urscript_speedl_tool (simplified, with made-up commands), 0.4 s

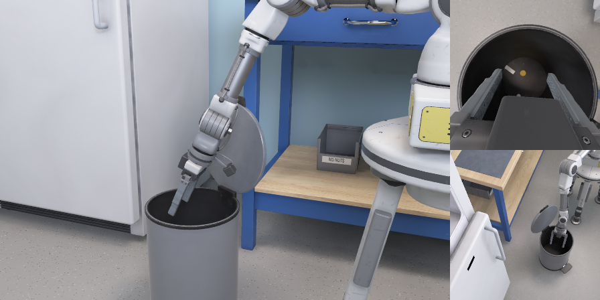R -116 503 1104, -38 91 12, 31 0 95, 80. Camera 607, 0 31 95, 100 0 0

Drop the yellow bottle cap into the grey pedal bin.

speedl(in_tool([0.031, -0.005, -0.103, -0.01, -0.06, -0.01]), a=5)
rq_move(0)
